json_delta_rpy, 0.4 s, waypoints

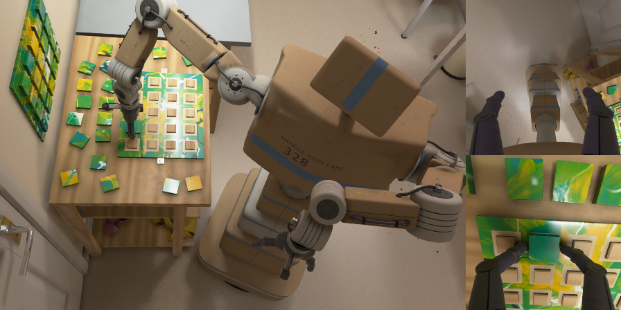R 57 -603 25, 0 0 -100, -90 -44 0, 56, tips 0 -37 146, 0 36 146. L 347 -2 295, 0 0 -100, 0 -100 0, 126, tips 0 75 146, 0 -74 147. Base. Camera 667 -162 1328, -45 -6 -89, -38 92 14

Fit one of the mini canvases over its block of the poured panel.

{"right": {"position": {"x": 7.2, "y": -3.3, "z": 22.5}, "rotation": {"roll": 0.0, "pitch": 0.0, "yaw": -2.0}, "grip": 0.45, "thumb": {"thumb_x": 0.0, "thumb_y": -0.2, "thumb_z": 0.0}, "index": {"index_x": 0.0, "index_y": 0.2, "index_z": 0.1}}, "left": {"position": {"x": -0.1, "y": -0.1, "z": -0.3}, "rotation": {"roll": 0.0, "pitch": -0.1, "yaw": 0.0}}}
